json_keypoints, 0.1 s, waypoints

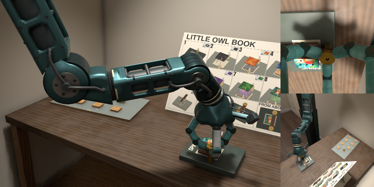R 470 -240 901, 4 -3 -100, -96 27 -5, 21, tips 0 -19 136, 16 9 136, -17 10 136. Base. Camera -104 -585 1330, 63 68 -39, 74 -67 2
{"arm": {"points": [464.7, -236.8, 1020.8, 489.8, -245.5, 901.9, 450.2, -234.3, 899.9], "thumb": [0.0, -18.9, 135.8], "index": [16.0, 9.2, 136.0], "middle": [-16.8, 9.7, 135.8]}, "base": [0.0, 0.0, 0.000]}

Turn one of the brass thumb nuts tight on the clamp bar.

{"arm": {"points": [464.7, -236.7, 1020.7, 489.2, -244.5, 901.8, 451.0, -235.2, 899.8], "index": [16.1, 8.8, 136.1], "middle": [-16.8, 9.2, 135.8]}, "base": [0.1, 0.0, -0.001]}
